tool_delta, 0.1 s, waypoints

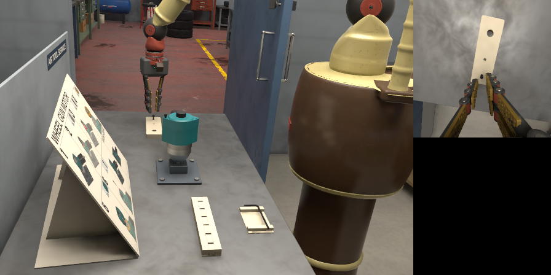R -162 462 1369, 0 100 0, -93 0 -37, 18. Base. Camera 527, 3 39 92, 100 -8 0

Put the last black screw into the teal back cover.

R500500514500500499499 B501500500
